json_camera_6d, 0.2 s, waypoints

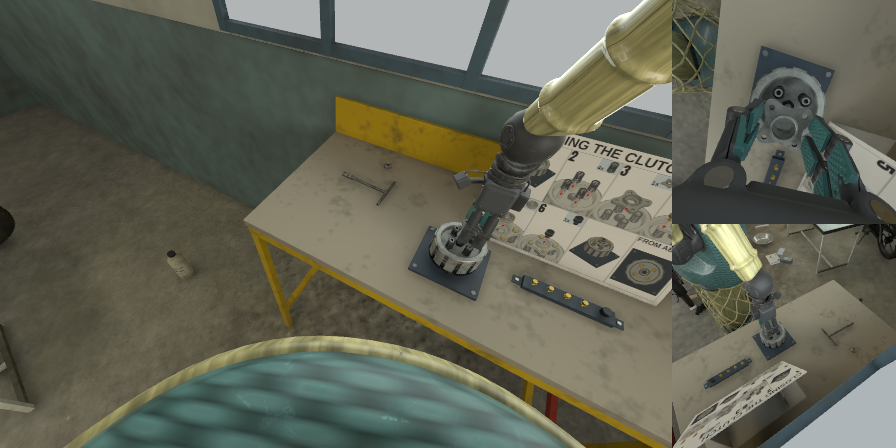R 306 9 627, 0 64 77, 51 -66 55, 59. Base. Camera 638, 0 -63 -77
{"arm": {"position": [0.306, 0.009, 0.627], "rotation": [-0.862, -0.392, 0.322, 0.507, -0.663, 0.551], "gripper": 0.059}, "base": [0.000, 0.000, 0.000]}

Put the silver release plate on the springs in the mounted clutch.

{"arm": {"position": [0.298, 0.011, 0.638], "rotation": [-0.857, -0.393, 0.332, 0.515, -0.662, 0.545], "gripper": 0.048}, "base": [0.000, 0.000, 0.000]}
